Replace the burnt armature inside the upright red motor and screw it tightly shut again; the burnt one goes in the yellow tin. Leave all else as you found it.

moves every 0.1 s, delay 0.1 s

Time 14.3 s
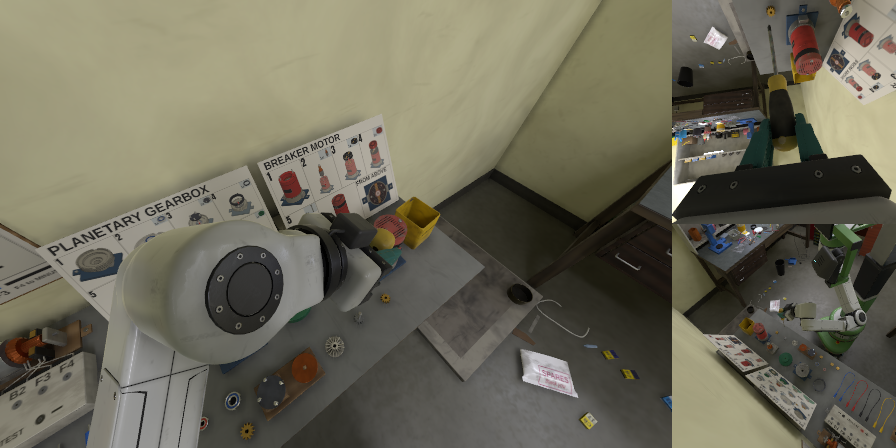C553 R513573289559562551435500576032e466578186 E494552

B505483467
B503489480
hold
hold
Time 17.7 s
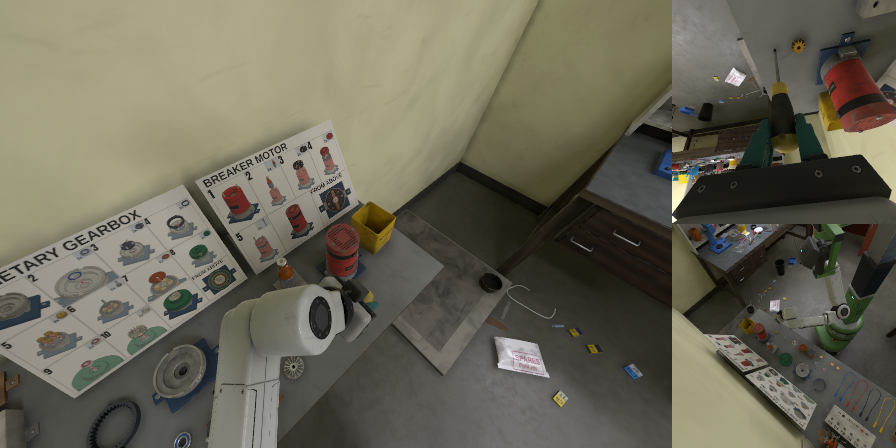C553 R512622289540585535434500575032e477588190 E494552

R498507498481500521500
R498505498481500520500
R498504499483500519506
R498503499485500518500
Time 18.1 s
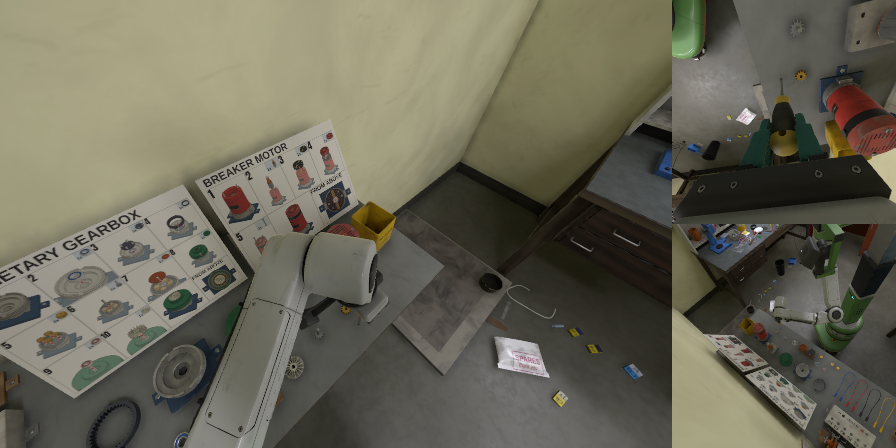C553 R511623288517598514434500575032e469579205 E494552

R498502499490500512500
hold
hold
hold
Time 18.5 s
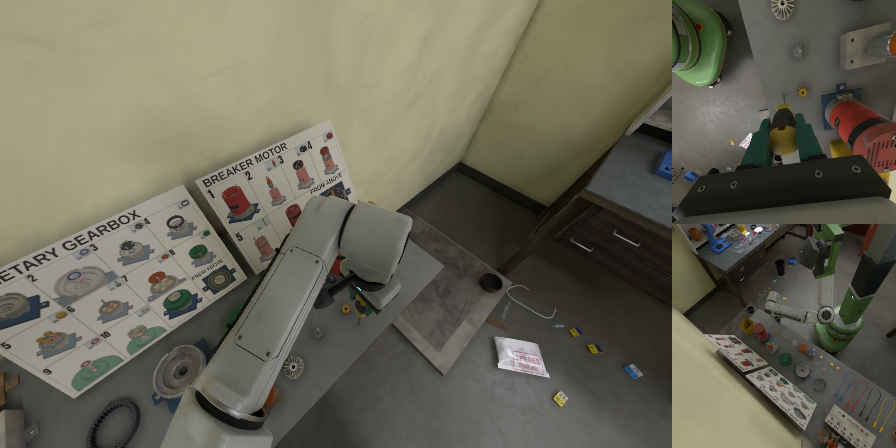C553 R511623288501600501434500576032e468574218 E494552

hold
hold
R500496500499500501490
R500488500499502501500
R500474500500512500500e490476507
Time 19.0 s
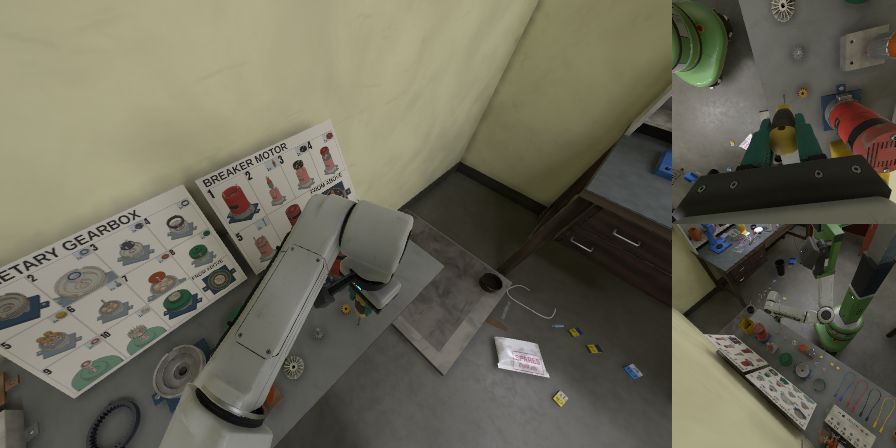C553 R511622288500600500435500576031e467573218 E494552

R500461499500523500500e482456509
R500448499500534500500e482448512
R500439500500542500500e485448511
R500434500500545500500e489445511
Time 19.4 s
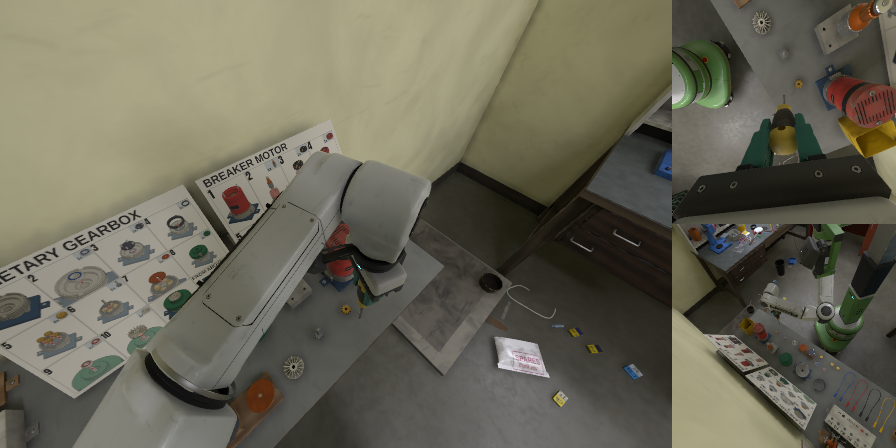C553 R511604288500600500468500595031e462558222 E494552

R499436502500546500500e494459510
R495446513500550500500e501480516
R489460525500553500500e506496522
R483480539499551500500e507498525
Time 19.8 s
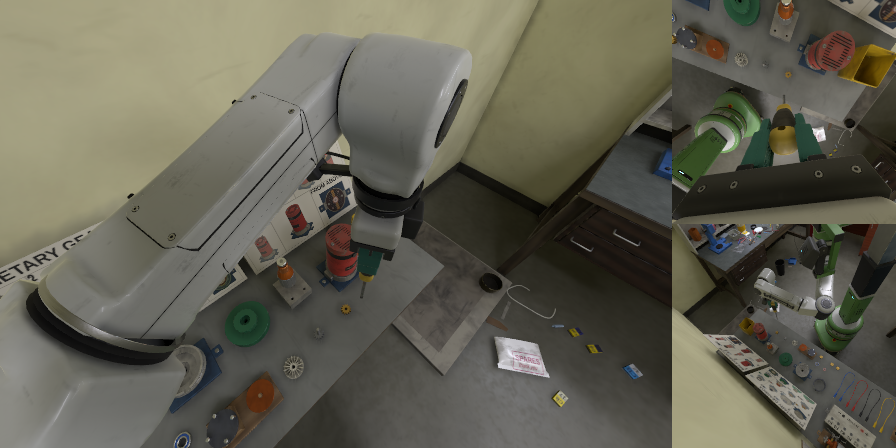C553 R509579291500600500537500593031e459541227 E494552

R479497547500548500500e509499526
R477505551500546500500e511499528
R478505550501545500500e513501529
R480505545501539500500e512500525
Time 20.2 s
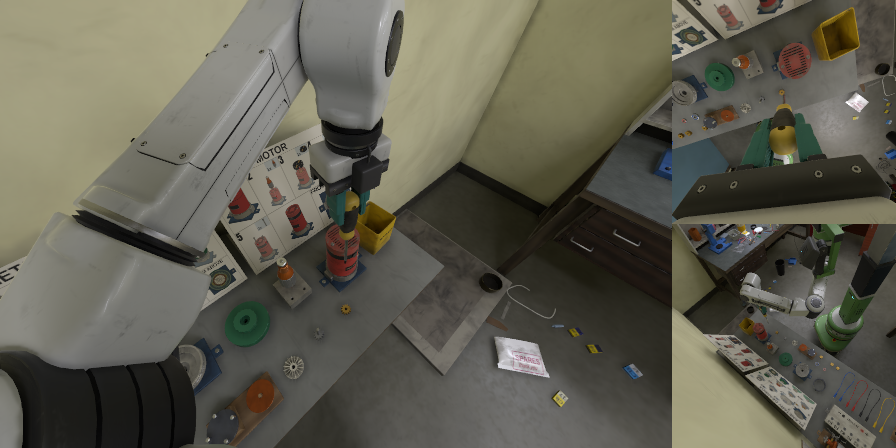C553 R500577313501600499592500539031e465541242 E494552

R483505536501532501500e510497520
R490503521501519501500e506496512
R496502508
hold
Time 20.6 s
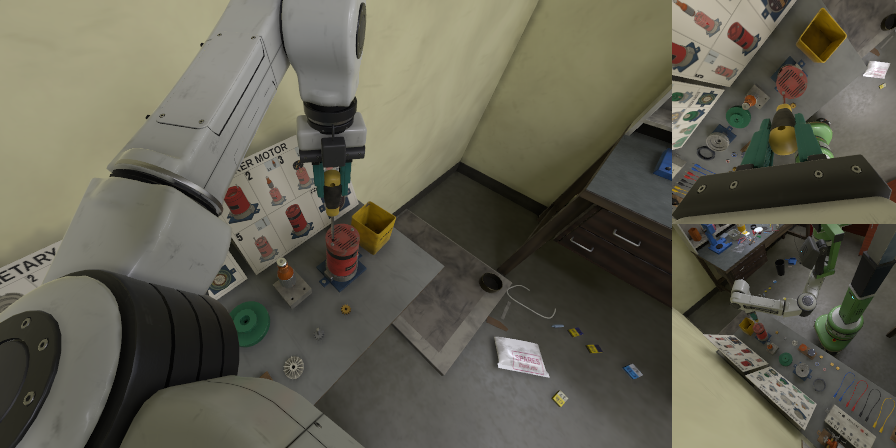C553 R495579323500600500599500510031e468539248 E494552

R500500500500500500500
hold
hold
R500504499
R500508499
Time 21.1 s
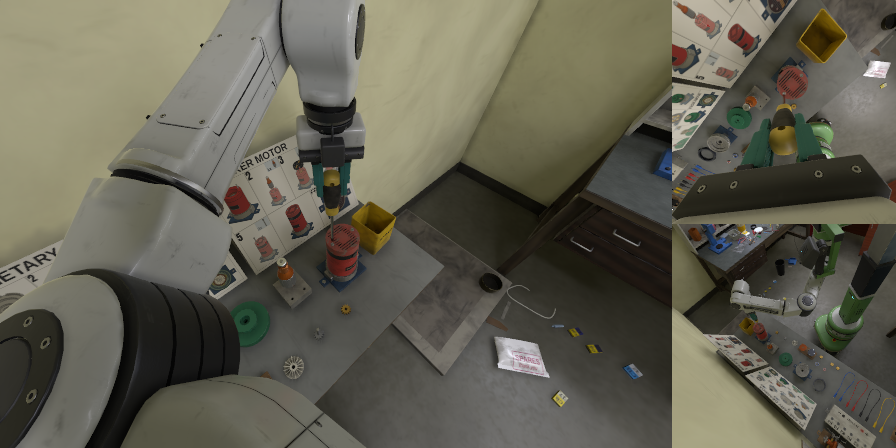C553 R495579323500600500600500510031e468540248 E494552

R500509499e499502498
R500508499500496500500e498498497
R500505499500475500500e499500498
R500504500500453500500e500503499
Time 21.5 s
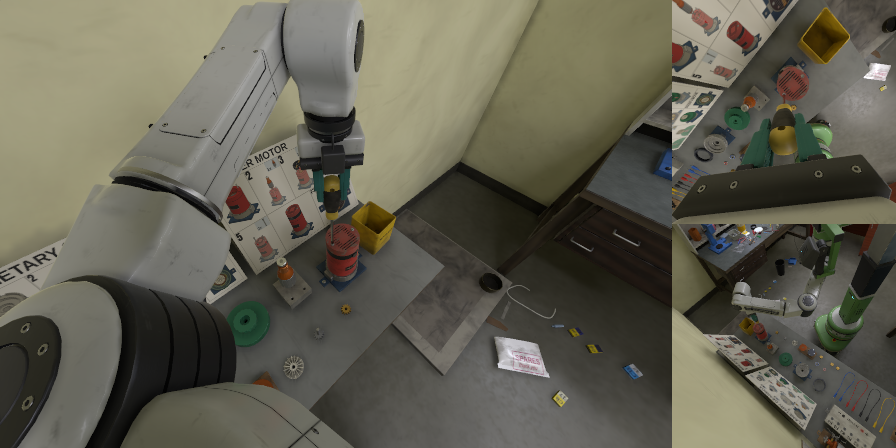C553 R495582323500600501599500516031e467540247 E494552

R500504500499442500500e500500500
R499504500500440500500e500502500
R499503499500439500500e501505501
R500502499500439500500
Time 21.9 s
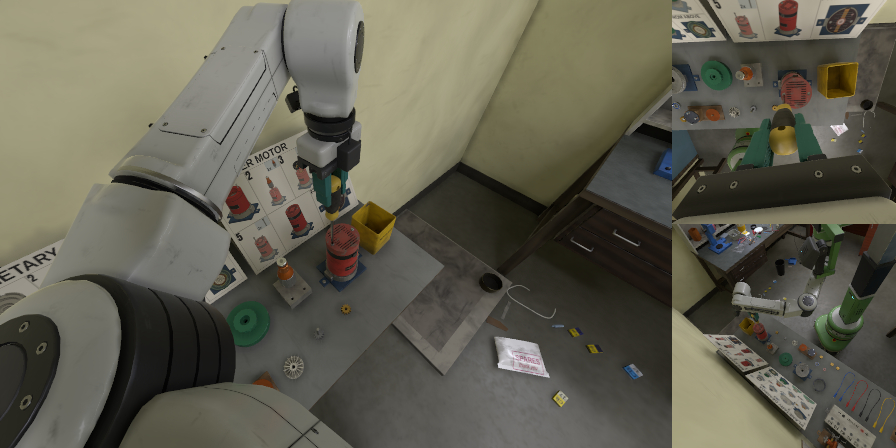C553 R495582323500600500546500589031e467540247 E494552

R500502499500438500500
R500502499500438500500e502507502
R500502499500438499500
R500502499500438499500
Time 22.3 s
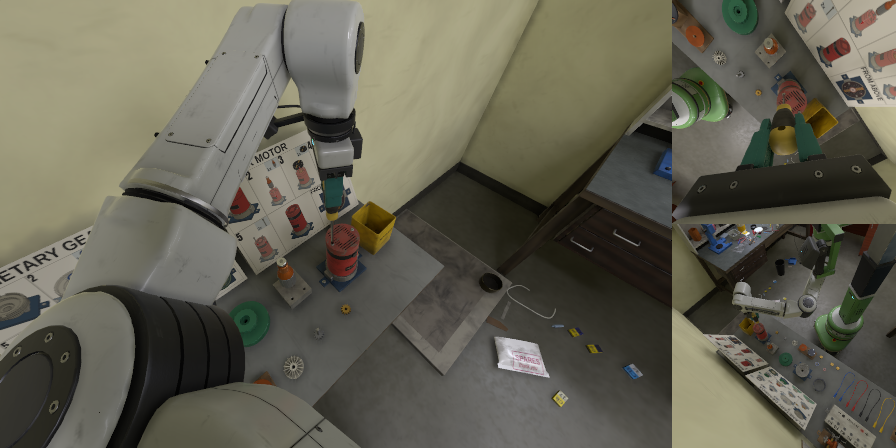C553 R495582323500600501470499595031e468543247 E494552

R500502500499438500500e503509502
R501502500499438500500
R501502500500438500500e503509502
R501502499500438500500
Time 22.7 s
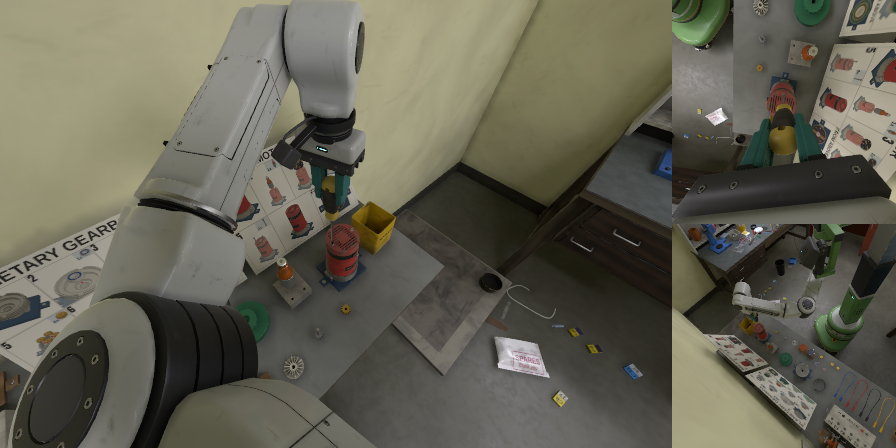C553 R495582323499600500407499536031e469546248 E494552

R500502500500438499500e503511501
R500502500500438499500
R501502500500438499500
R501502500500438500500e504511501
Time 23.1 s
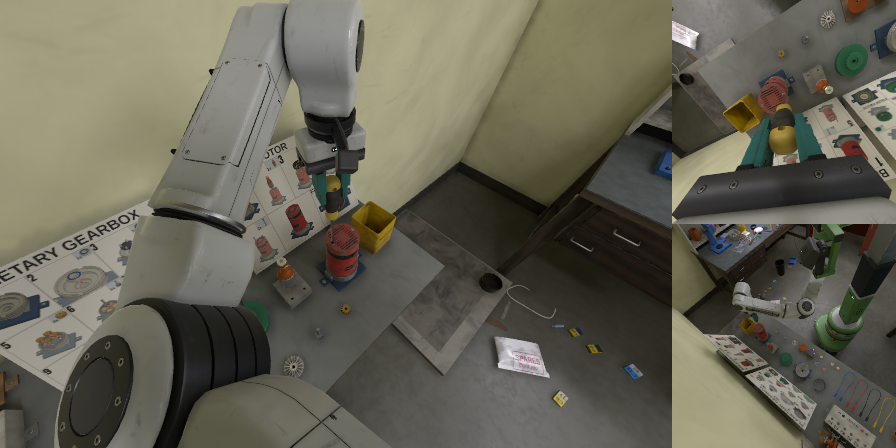C553 R495582323500600500414500449031e470550249 E494552

R501502500500438500500
R500502500500438500500
R500502500500438500500e504509502
R500502500500438499500e501504500
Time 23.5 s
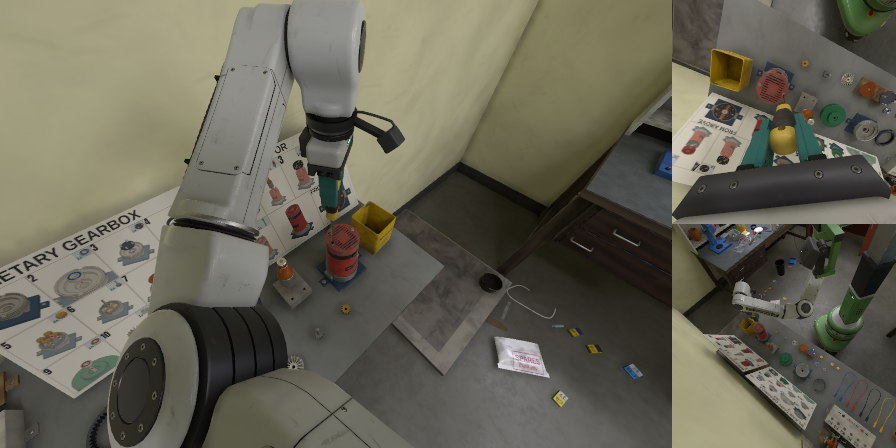C553 R496582323500600500498500400031e473555250 E494552

R500502500500438500500e500501499
R500501501500441500500e500500500
R500496500500461500500e498493500
R500491500500486500500e494483499
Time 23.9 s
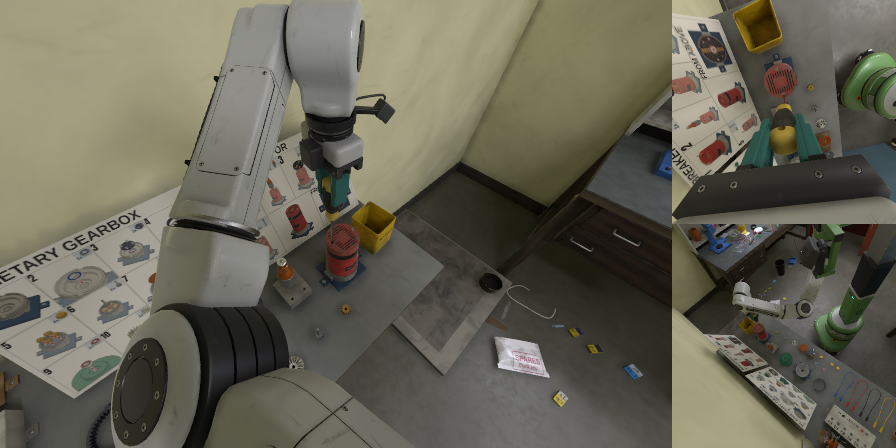C553 R495582323500600500565500424031e473555250 E494552

R500489500500519500500e487463494
R500493500500545500500e486457492
R499496499500558499500e492472495
R500498499500561499500e497490497
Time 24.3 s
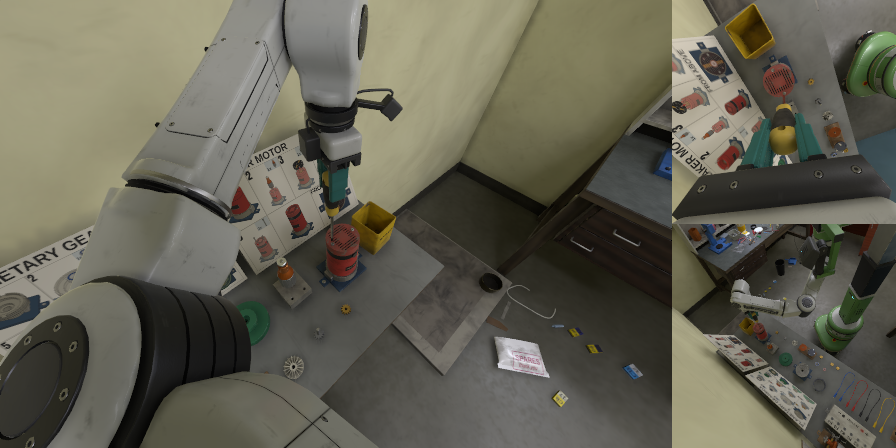C553 R496579323500600500523500403031e468540248 E494552

R500499499500561500500
R500499499500559500500
R500500499500558500500
R500499499500558500500
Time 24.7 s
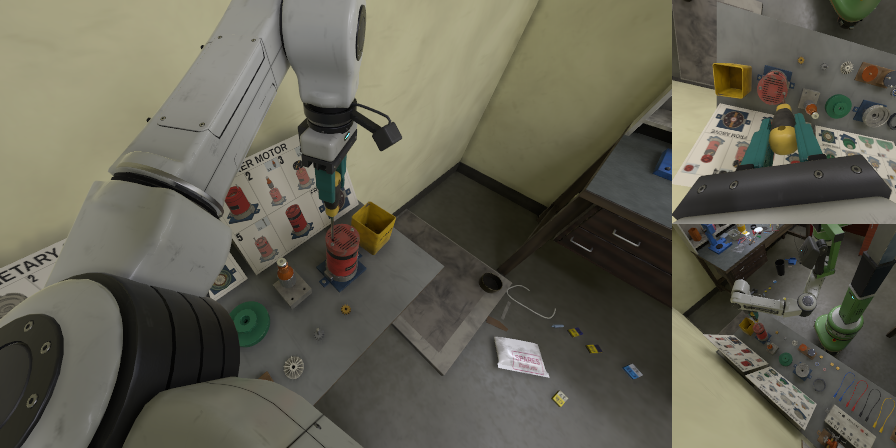C553 R495579323500600500449500414031e468540248 E494552

R500499499500559500500
R500499500500559500500e501504501
R499500500500558500500
R500500500500558500500
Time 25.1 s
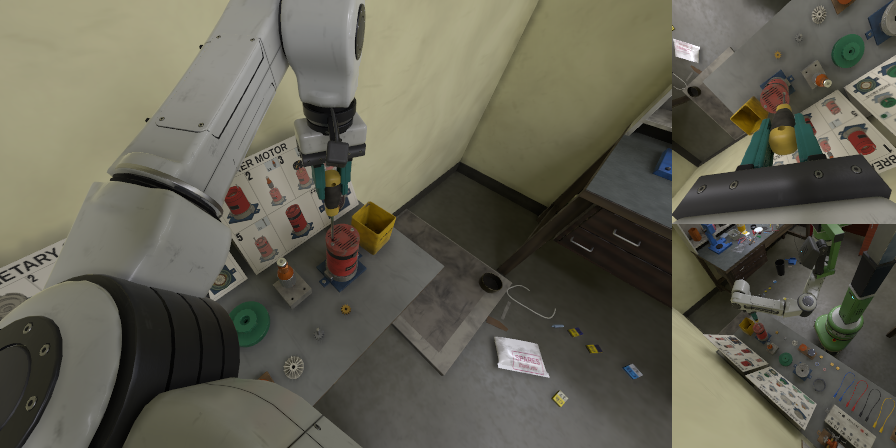C553 R495579323500600500402500482031e468540248 E494552

R499499500500559500500
R500499500500560500500
R500499500501560500500
R500499500501560500500
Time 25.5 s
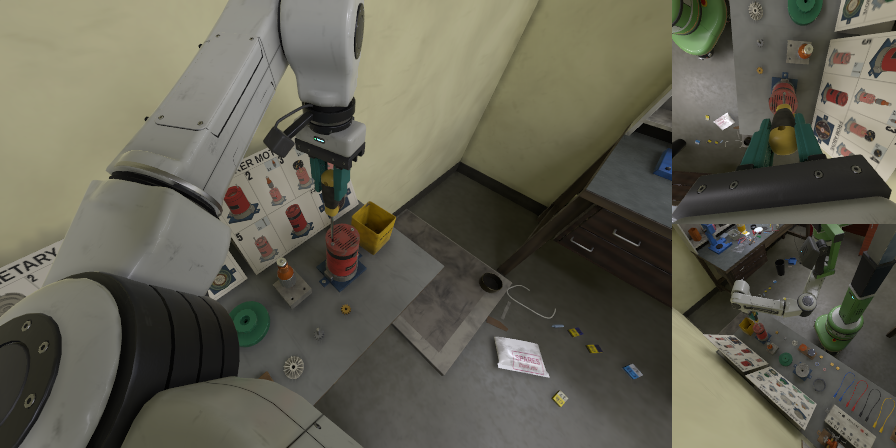C553 R495579323500600500430500571031e468540248 E494552

R500499500500559500500
R500500500500558500500e501503501
R500500500500558500500
R500500500500559500500
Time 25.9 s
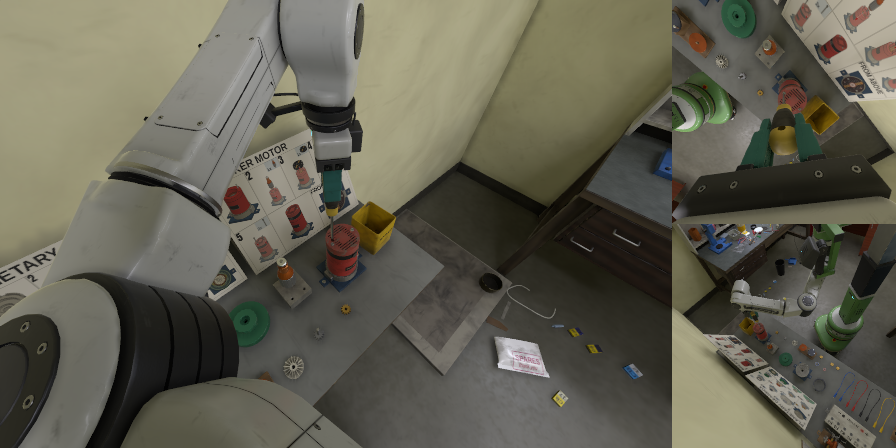C553 R495579323500600500507500600031e468540248 E494552

R500499501500559500500
R501499501501560500500
R501499500501553500500
R501499499500532500500
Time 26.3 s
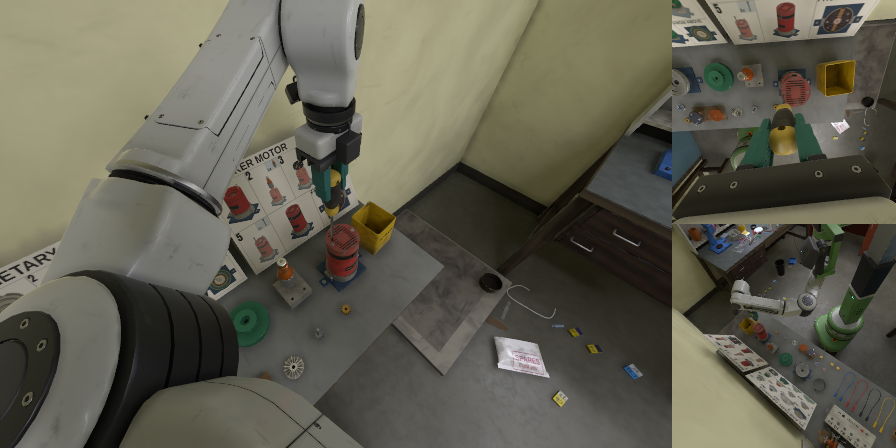C553 R495579323500600500579500561031e468539248 E494552

hold
R500500500
hold
R500502500
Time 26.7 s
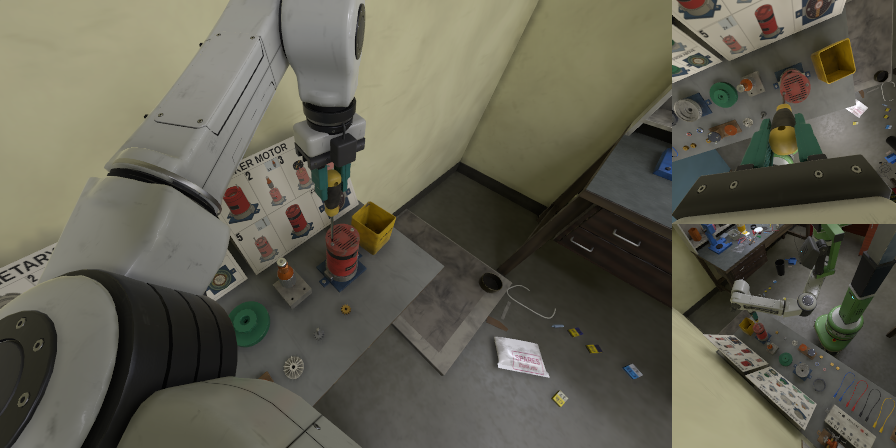C553 R495579323500600500585500553031e468539248 E494552

R500509500
R500513500500493500500e499502498
R500509500500471500500e499502498
R499502499500450500500e499501498
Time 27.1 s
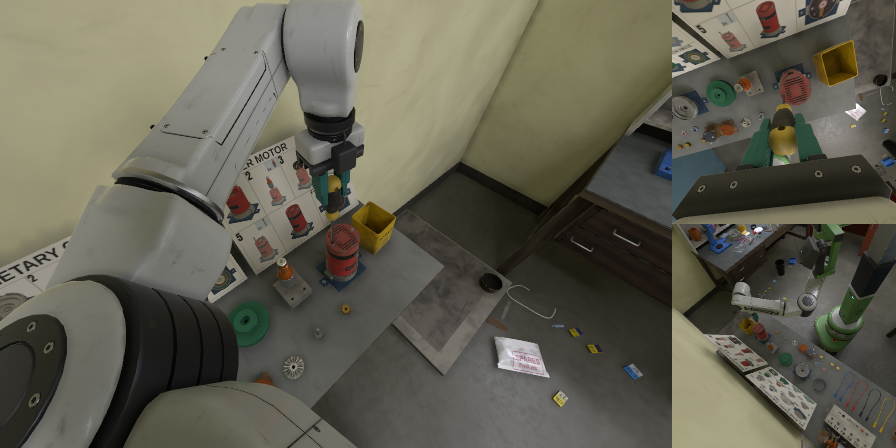C553 R495582323500600500574500567031e467540247 E494552

R499502499500441500500e500501500
R500502499500440500500
R500502499500439500500e501505501
R500502499499439500500
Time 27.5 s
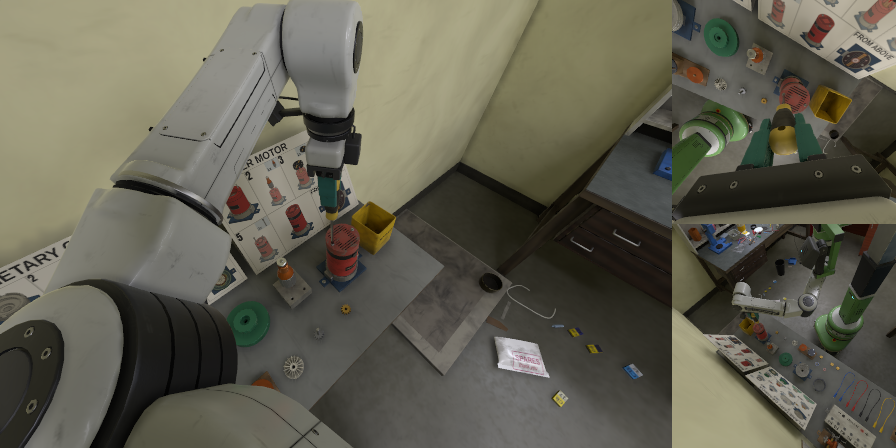C553 R495582323500600501508499600031e467541247 E494552

R500502499499438500500
R500502499500438500500e502506502
R500502499500438500500
R500502499500438500500
